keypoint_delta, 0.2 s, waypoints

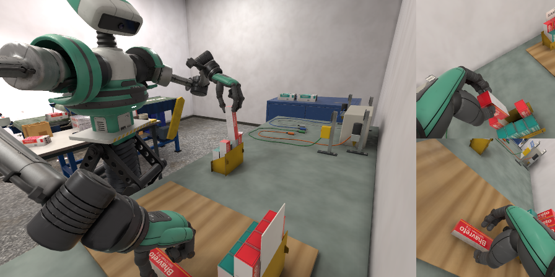R -89 327 265, 1 100 0, 64 -1 76, 48, tips 15 16 124, 24 78 125, 7 79 125, -10 40 66, -22 39 59. L 71 143 714, 7 97 -22, -80 18 57, 23, tips 15 -27 124, 23 -65 125, 6 -65 125, -10 -43 56, -22 -42 51. Base. Camera 376, -2 33 94, 100 5 0

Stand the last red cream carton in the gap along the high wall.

R500514501508500507495500492t500507500i500493500m499492500r500500499l500500500 L477522518534494475509493492t501490497i500504499m500505499r500500500l501501501 B500500500
